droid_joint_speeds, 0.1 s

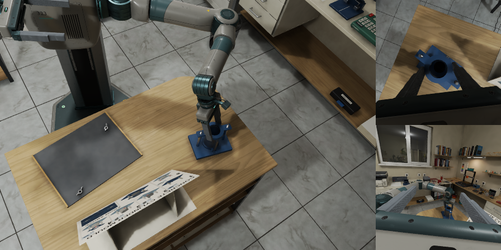R joints 74 13 -21 138 -97 72 35, 367 71 1361, 6 100 -7, 100 -6 -6, 128. L joints 84 77 -84 108 -110 89 85, 553 580 928, 18 27 -95, 82 -57 0, 80. Torso joints 671. Base. Camera 1174 267 2052, -50 16 -85, 15 98 10

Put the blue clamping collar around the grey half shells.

[0.00, 0.00, 0.00, 0.00, 0.00, 0.00, 0.00, 0.00, -0.01, 0.00, 0.00, 0.01, 0.00, -0.01, 0.01, 0.27, 0.000, 0.000, 0.000, 0.00]
